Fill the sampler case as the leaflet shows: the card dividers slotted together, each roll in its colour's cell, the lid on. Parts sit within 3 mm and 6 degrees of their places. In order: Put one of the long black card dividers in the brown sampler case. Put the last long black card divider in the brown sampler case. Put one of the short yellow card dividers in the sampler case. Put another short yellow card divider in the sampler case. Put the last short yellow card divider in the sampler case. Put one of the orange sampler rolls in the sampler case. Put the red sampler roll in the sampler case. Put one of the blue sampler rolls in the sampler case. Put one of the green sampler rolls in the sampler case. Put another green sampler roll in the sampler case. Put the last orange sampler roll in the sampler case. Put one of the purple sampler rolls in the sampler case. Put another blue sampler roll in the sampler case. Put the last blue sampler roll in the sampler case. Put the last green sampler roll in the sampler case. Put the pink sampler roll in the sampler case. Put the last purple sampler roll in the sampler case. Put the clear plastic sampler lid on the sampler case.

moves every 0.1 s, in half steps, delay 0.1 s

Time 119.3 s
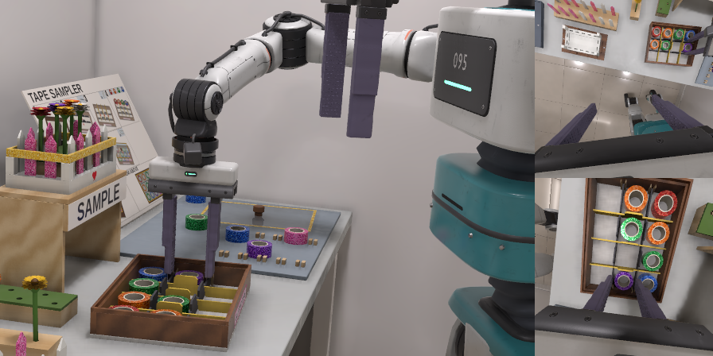C513 R476609554500600500401500510046e509521618 L522535471500600500486500599128e566481411

hold
R500496500
R499476502
R502456507500498500500e505472508
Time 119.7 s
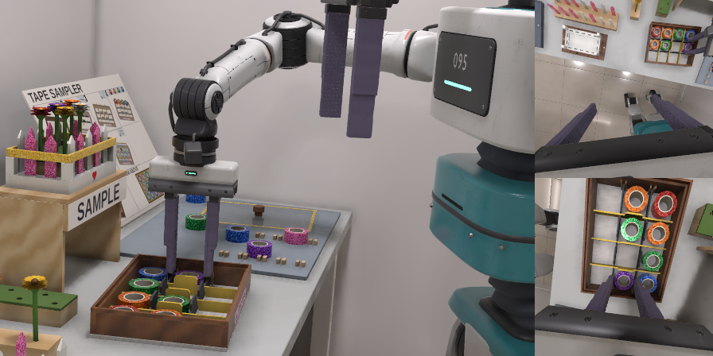C513 R476607554500600500401500510046e509520618 L522535471500600500486500599128e566481411

R507454537500496500500
R516462570501492498500
R520474592501490498500
R524484599500488500510
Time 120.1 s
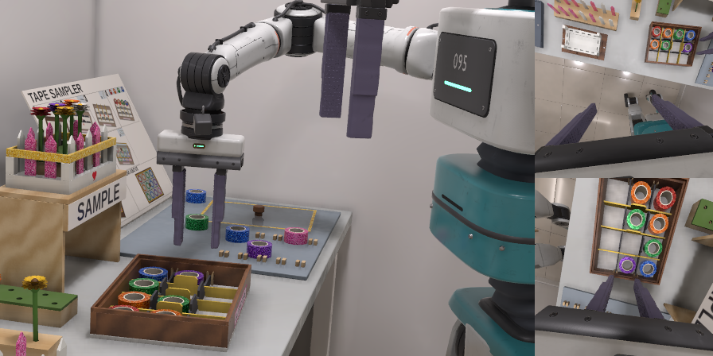C513 R479599567500600500400500505046e516515630 L522535471500600500486500599128e566482411

R525492602500488500500e561498580
R524498604501490498500e564500572
R522502603503490499500e565504564
R522508603503488499500
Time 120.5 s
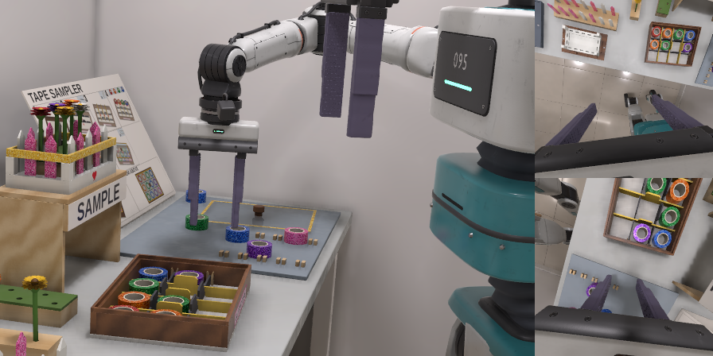C513 R484598589500600500400500496056e530516647 L522535471500600500486500599128e566482411

R523514601500488500500
R525518600500490500500
R522518597503490499500
R519518589503490499500
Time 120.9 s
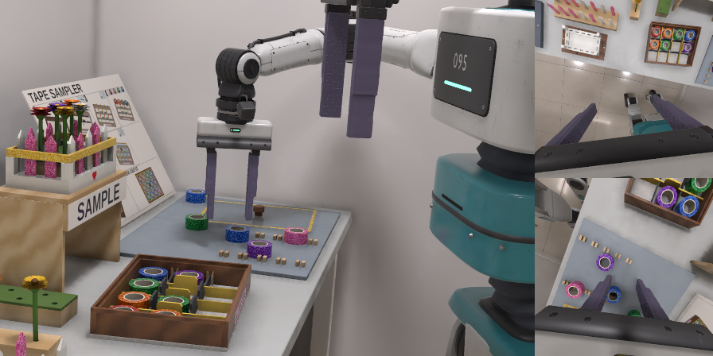C513 R489601611500600500401500488056e546520658 L523535471500600500486500599128e566482411

R514516568500492500500
R510510545500496500500
R505504521
hold
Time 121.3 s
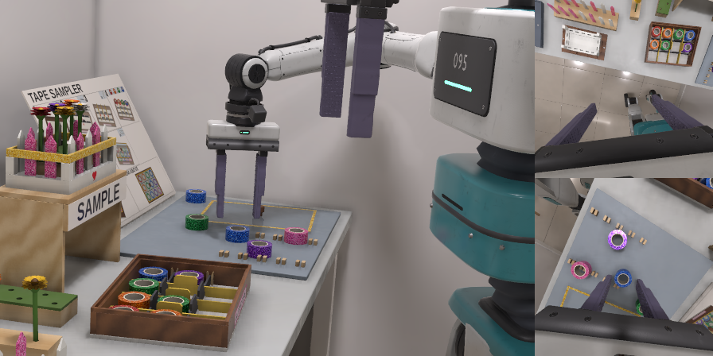C513 R492603622500600499401500484056e554522661 L523535471500600500486500599128e566481411

hold
R500500500
R500502500
R500514500
R500526500502498501500
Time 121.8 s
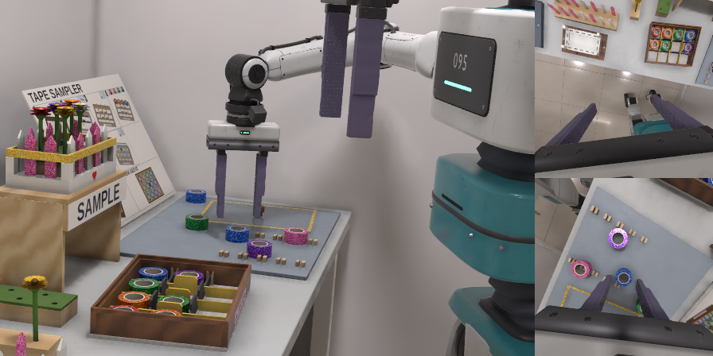C513 R492604622500600500401500484056e554522661 L523535471500600500486500599128e566481411

R500530500
R500526500500500500500
R500514500
hold
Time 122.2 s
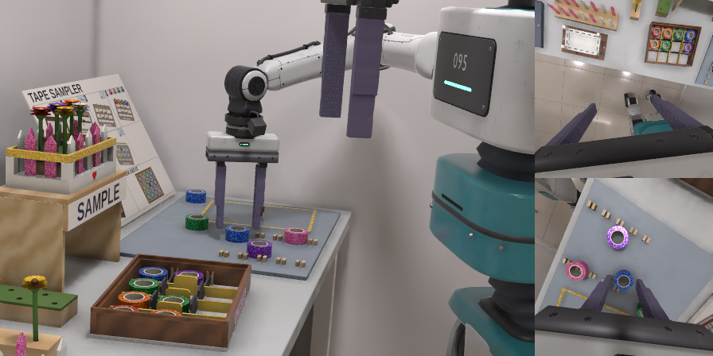C513 R492610622500600500401501483056e553523660 L522535471500600500486500599128e566481411

hold
R500500500500500500480
hold
hold
hold
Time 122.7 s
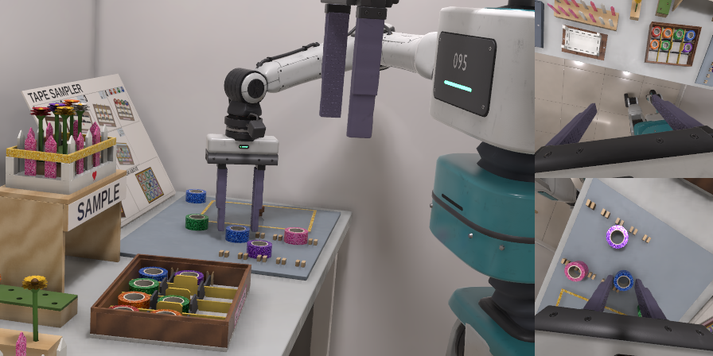C513 R492610622500600500401500483043e553523660 L522535471500600500486500599128e566481411

hold
hold
R501496498
R501478498500500500494
R499456497
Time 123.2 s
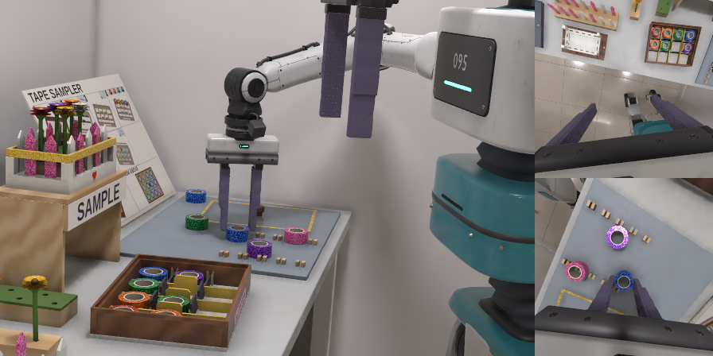C513 R492608622500600500401500483042e553523661 L522535471500600500486500599128e566481411

R496442483500502500500
R493438463500504500500
R487456435500506500500e455478478
R483478412500508500500e435476468
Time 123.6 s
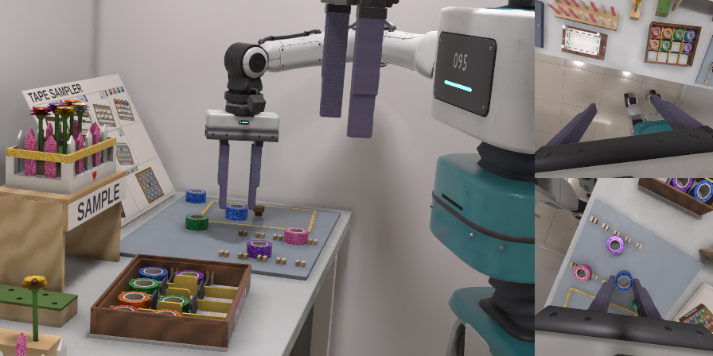C513 R490596614500600500401500486042e549520659 L523535471500600500486500599128e566481411

R480488402500508500500e426476458
R481490400500508500500
R481492400498510499500
R481496400498510499500
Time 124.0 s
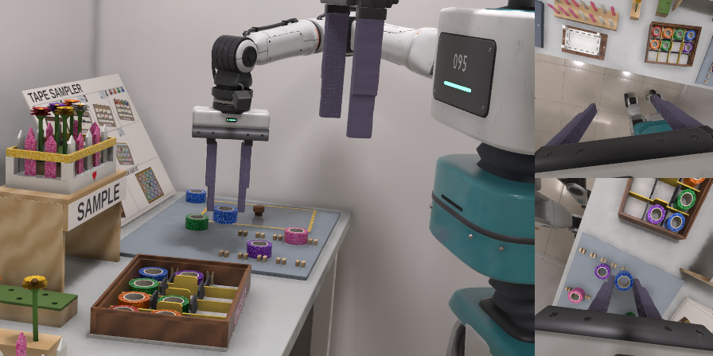C513 R485594592500600501400500493042e533515649 L522535471500600500486500599128e566482411

R480500402498508499500
R478502401499508502500
R480506402499508502500e442490428
R481510400499508502500
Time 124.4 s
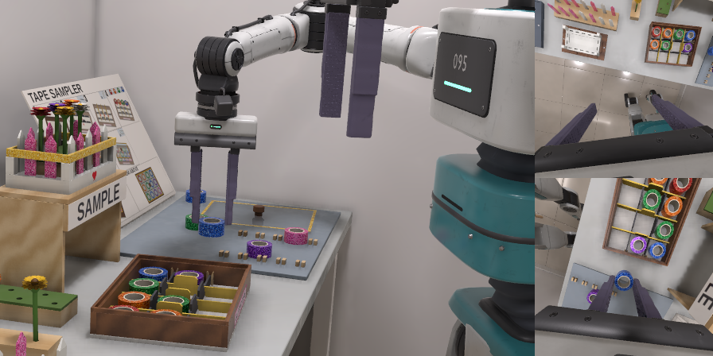C513 R481595570500600501400500499042e518513633 L522535471500600500486500599128e566482411

R480512402497510501500
R480516402498510499500
R480516408500508500500
R483514416499506502500e471506425
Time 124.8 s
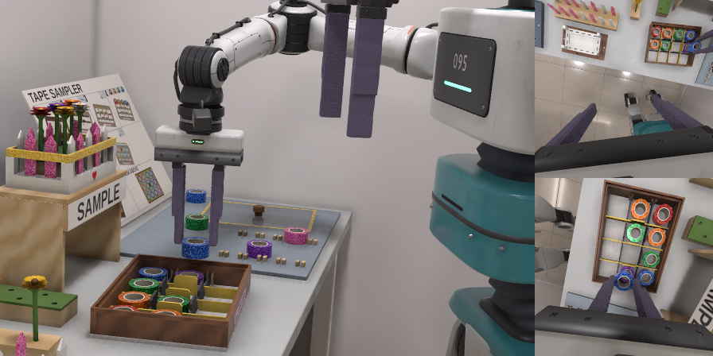C513 R477598549501600501400501506042e508515615 L522535471500600500486500599128e566482411

R486510437499506504500e482504446
R492508460499504502500e490502464
R495504481
R498500493
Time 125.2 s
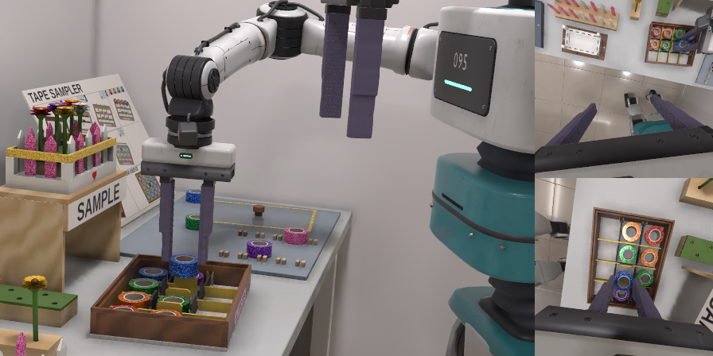C513 R475600539500600501400500509041e505516605 L522535471500600500486500599128e566482411

hold
hold
R499518504
R499534504498502499500
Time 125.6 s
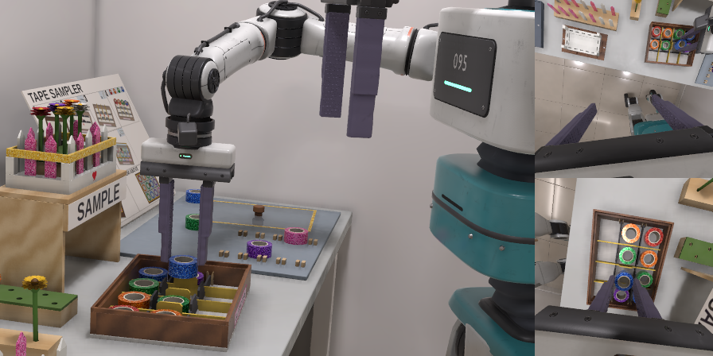C513 R475601539500600501400500509042e505517605 L523535471500600500486500599128e566482411

R499536502
R500528500500500500510
R500516500500500500505
hold
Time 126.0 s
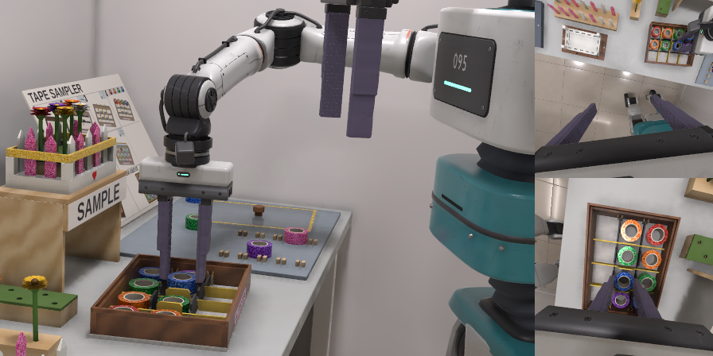C513 R474607539501600500401501510041e505520605 L522535471500600500486500599128e566482411

hold
hold
hold
R500496500
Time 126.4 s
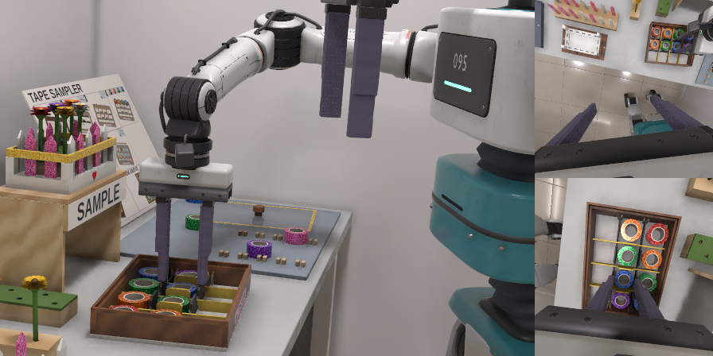C513 R474607539500600500401500510047e505520605 L522535471500600500486500599128e566482411

R501476503
R500458511500502500500
R499464536499514502500
R496478565501526503500e518480554
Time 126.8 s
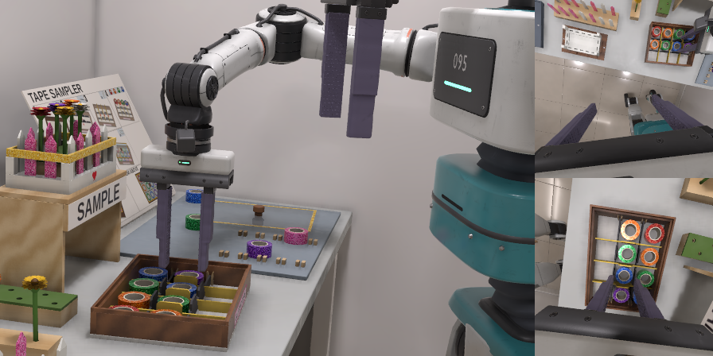C513 R474600543500600500401500515047e506517610 L523535471500600500486500599128e566482411

R495486584502534501500e524486565
R494488588500536500500e528492567
R495492590500536500500e532492566
R495492590502536501500
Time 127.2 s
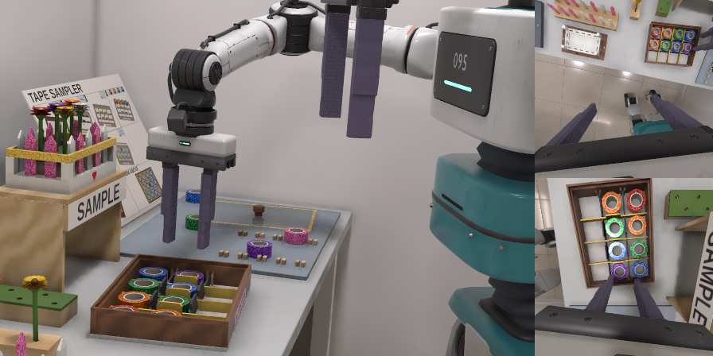C513 R473598562498600500408499540047e512514625 L522535471500600500486500599128e566482411

R496492588502536501500
R495492590502536501500
R495492590502534501500
R495494590501534503510
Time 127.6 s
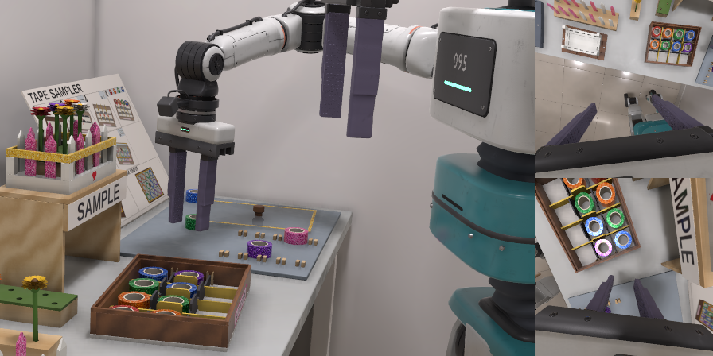C513 R472596582498600501422497563047e521515637 L522535471500600500486500599128e566482411

R495494590501536503500e544496547
R495496590500536500500
R494496588500536500500
R494500588501536503500
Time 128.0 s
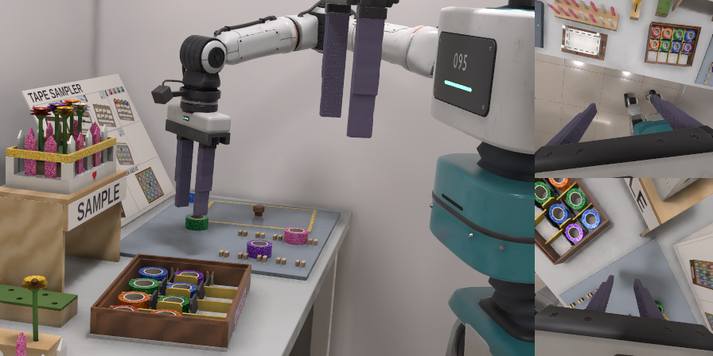C513 R471595601497600502443497582057e531515647 L522535471500600500486500599128e566482411

R493500590501536503500
R495500590501534503500
R495502590501534503500
R495504590499536502500e534504522
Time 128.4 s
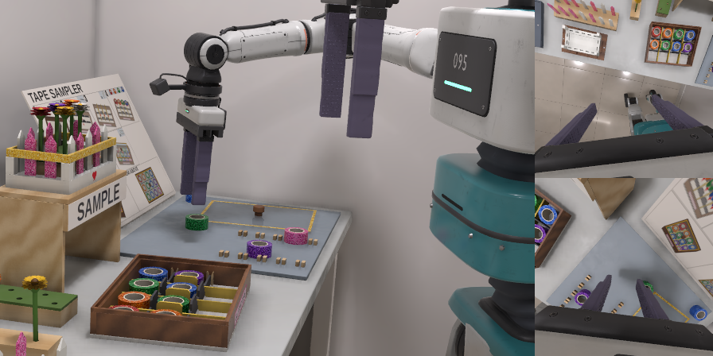C513 R470595621495600503466496594057e539518654 L522535471500600500486500599128e566482411

R495506590499536502500e530504518
R495508590501536503500e525504514
R494510588501536503500
R494508588500536504500
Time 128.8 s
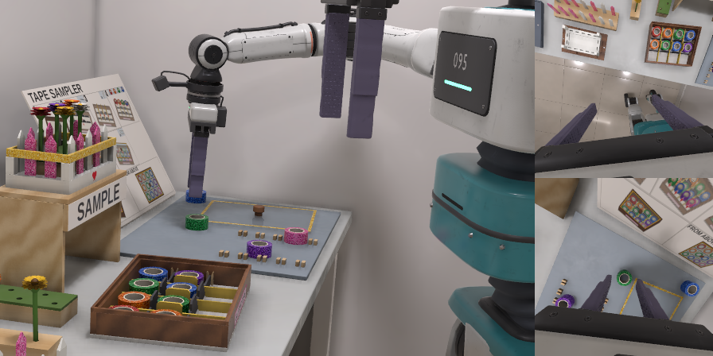C513 R469597641495600503494496600057e545519657 L522535471500600500486500599128e566481411

R495510590500534504500
R495512590499536504500
R493512590499536504500
R493512590501536503500
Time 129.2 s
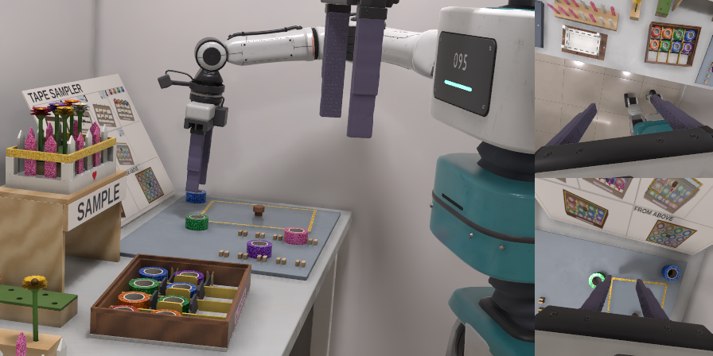C513 R468599661493600504521498598057e547520658 L522535471500600500486500599128e566481411

R495514590501534503500
R494512588499534504500
R494512588499534504500e476500489 Le500500500
R493512583500534504500
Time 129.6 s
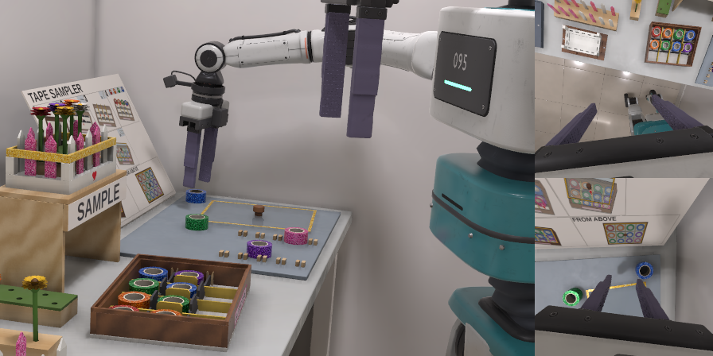C513 R467602680493600504546500589057e543522656 L523535471500600500486500599128e566481411

R494508564500526504500
R498506544501518503500
R499502523
hold
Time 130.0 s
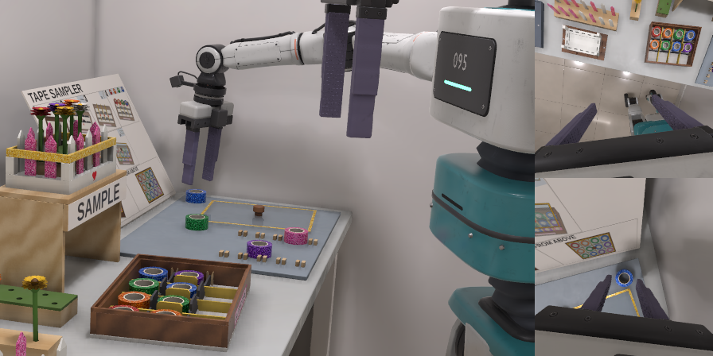C513 R467604690491599505558501581057e538523653 L522535471500600500486500599128e566481411

R499500502
hold
hold
R499514497
R497528497501500498500
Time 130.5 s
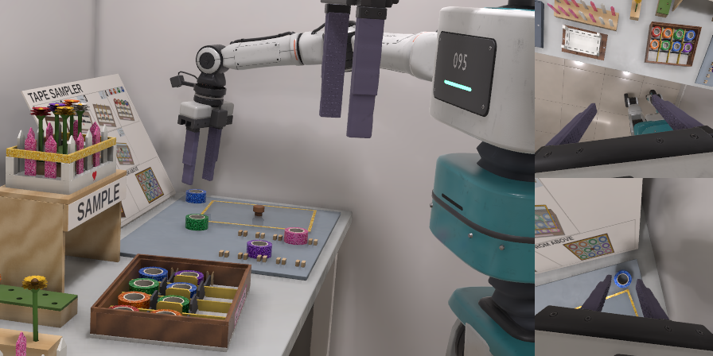C513 R466605690491599506558500581057e538524653 L523535471500600500486500599128e566481411

R496530499
R498524499
R502514501
hold
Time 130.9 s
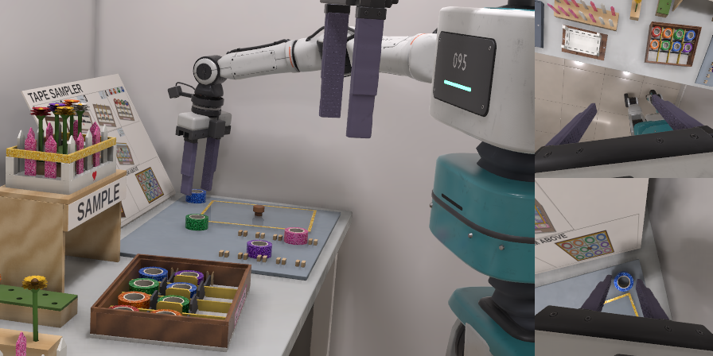C513 R466610690492600506558500581057e536526652 L522535471500600500486500599128e566481411

hold
R500500500500500500480
hold
hold
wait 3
